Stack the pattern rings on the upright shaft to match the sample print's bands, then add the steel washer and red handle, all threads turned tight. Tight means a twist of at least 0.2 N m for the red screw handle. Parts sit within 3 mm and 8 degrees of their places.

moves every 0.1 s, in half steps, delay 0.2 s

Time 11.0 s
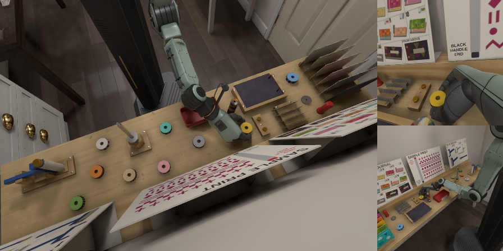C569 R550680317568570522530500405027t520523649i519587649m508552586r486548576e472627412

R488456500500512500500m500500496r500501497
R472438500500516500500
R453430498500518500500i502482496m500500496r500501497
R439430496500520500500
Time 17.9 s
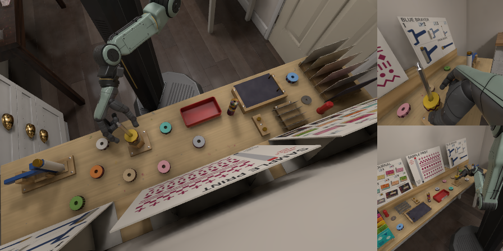C569 R434657308547570447425500434044t519513649i519599650m508553590r486548580e472627433

R455508512500536500500
R454512506500534500500
R454516502500534500500
R453520498500536502500
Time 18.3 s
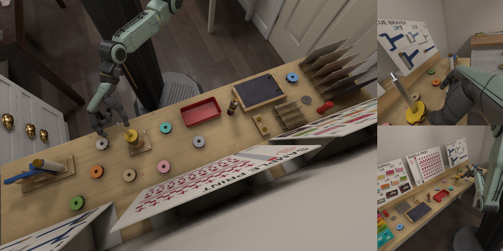C569 R424658311532570436410501456044t519513649i519599650m508553590r486548580e475627438

R455524496500536502500
R459526494500536500500
R463528493500536500500
R468530490500536502500
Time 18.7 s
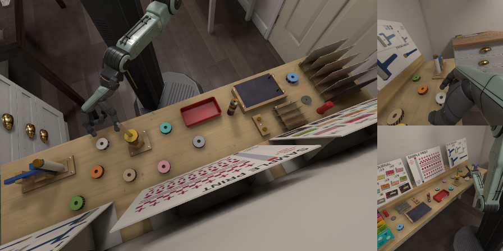C569 R412664310512570429401501485044t519513649i519599650m508553590r486548580e472627435

R476534489502532502500
R484530488500528500500
R490524489500520500500
R497516492500512502500
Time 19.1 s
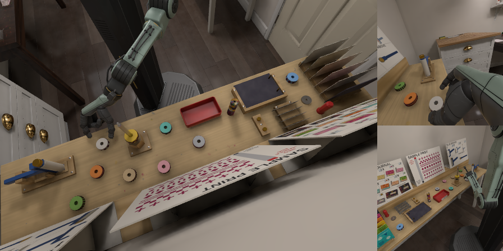C569 R405671308494570429400501509044t519513649i519599650m508553590r486548580e469627429

R500508498500508500500
R500504498
R500502498502502500500
hold
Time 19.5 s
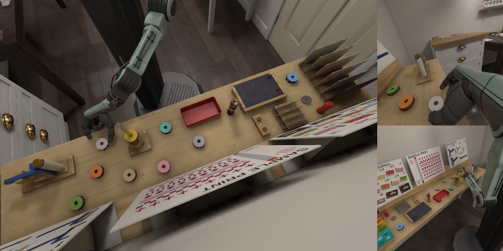C569 R404673307489570429401500516044t519513649i519599650m508553590r486548580e468627427

hold
hold
hold
R499514496t500502500i500498500
R499526490t500505500i500495500
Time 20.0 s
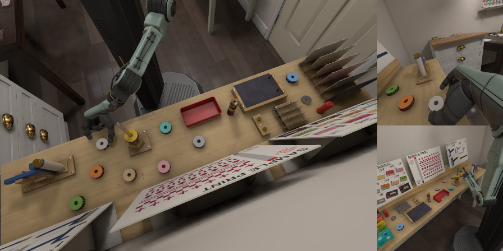C569 R404673307488570430401500517044t519513649i519599650m508553590r486548580e468627426

R498528488
R499526490t500504500i500495500
R499518492t500504500i500495500
R499510496t500504500i500495500
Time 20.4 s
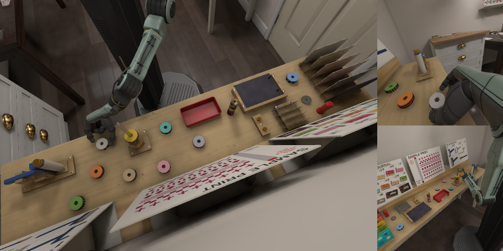C569 R404678305489570430401500516037t519517649i519595650m508553590r486548580e467627424

R500506498t500504500i500495500
Rt500504500i500494500
R500502500500500500500t499504500i500494500
Rt499500500i500499500
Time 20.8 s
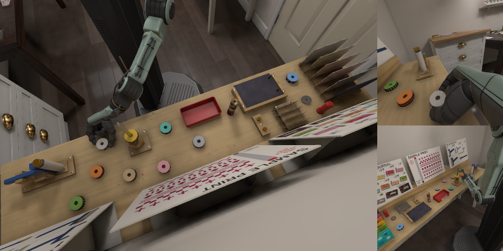C569 R404680304489570430401500516031t520521649i520589650m508553590r486548580e467627422

Rt500507499i501493499m500500499r500500499
Rt501514497i502487497m500499496r500500497
Rt501519496i503482496r500500496
Ri502483496m500500496
R500496502t500519496i502482496m500500496r500500497
R500476502500496500500m500500496r500500497
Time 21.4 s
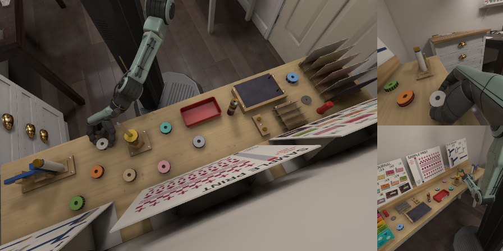C569 R404680304489570430401500516027t520523649i520587650m508552586r486548577e467627423

R504452499500492500500m500500496r500500497
R510428499500490500500t501519497m500500496r500501497
R518410500498488500500m500500496r500501497
R524402501500486500500
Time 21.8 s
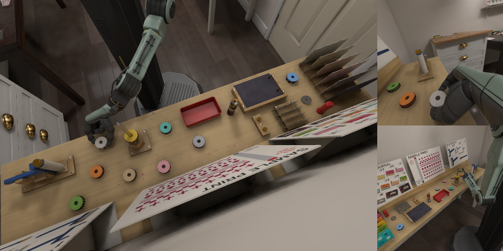C569 R405673304491570429401500513027t520523648i520587650m508552581r486548573e468628425

R530402500500486500500m500501497r500501497
R534400499500486500500
R536402501500486500500
R538402501500484500500m500501499r500502499
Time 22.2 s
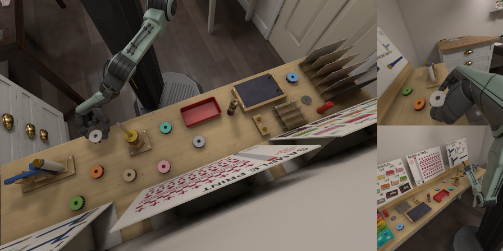C569 R411651304498570429400500503027t520523649i520586650m508553577r486550569e468627428

R542402500500484500500
R546404500498486498500
R550414499498486498500
R564448499500484500500
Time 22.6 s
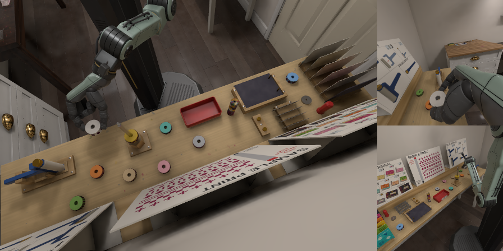C569 R419632305505570429400500493028t520523649i520586650m508554576r486551568e468627427

R577482500500486500500
R563502499500490500500
R540508501500492500500
R522506499
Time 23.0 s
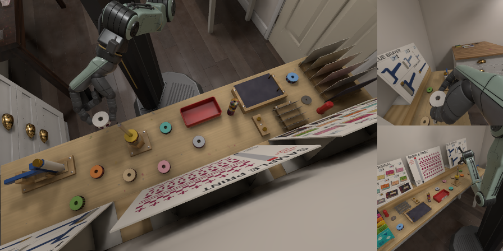C569 R435620305513570430402500482028t520523649i520586650m508554576r486552568e468627427

R510504501500498498500
R506502501
hold
hold
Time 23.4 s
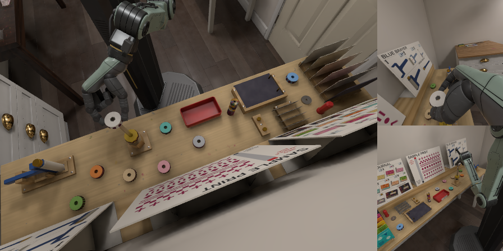C569 R440621305515570430402500479028t520523649i520586650m508554576r486552568e468627428

Rt502519496
hold
hold
R502508500
R502514500
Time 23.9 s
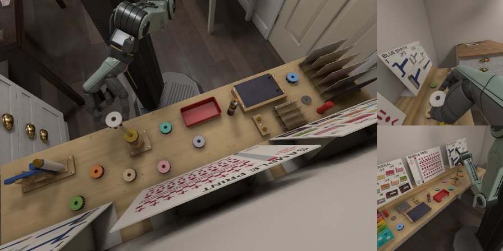C569 R440621305515570430402501479028t520523649i520587650m508554576r486552568e468627428

R500520500
R500524500
R500526500
R500526500
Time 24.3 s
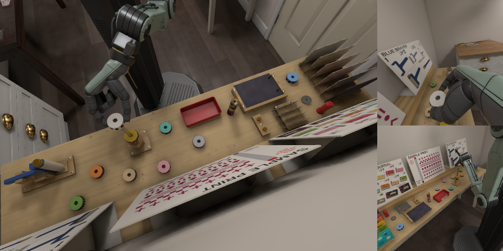C569 R440624305515570430402500479028t520523649i520587650m508554576r486552568e468627430

R500530500
R500538500
R500552502
R500562502
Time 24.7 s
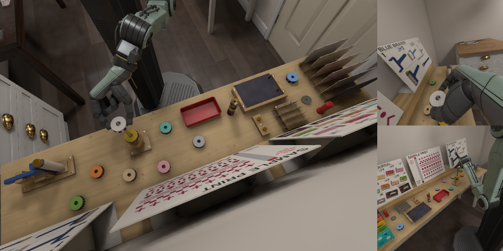C569 R440630305515570430402500479028t520523649i520587650m508554576r486552568e468627433

R500566500
R500566500
R500554500
R500540502
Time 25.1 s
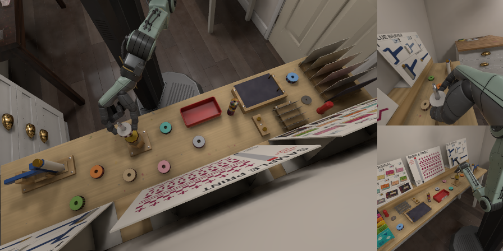C569 R440645305515570430402500479028t520523649i520587650m508554576r486552568e469627438

R500526502
R500514500
R500506500
hold
